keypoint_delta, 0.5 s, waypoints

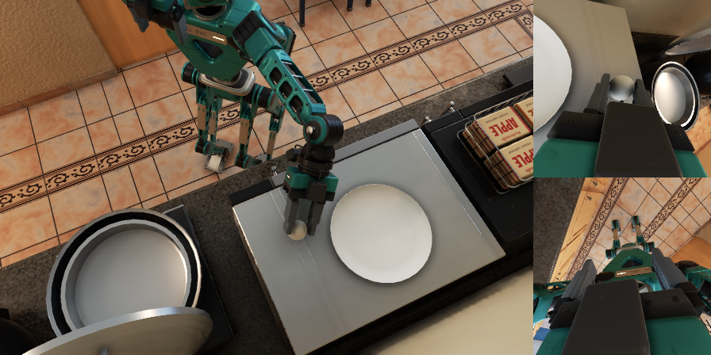R -248 698 665, 0 100 0, -93 0 36, 94. L 67 766 201, -19 63 -75, -95 -31 -1, 40. Camera 1072, 0 93 38, 100 0 0

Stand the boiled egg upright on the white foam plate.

R500500500 L632504504529502489520499502
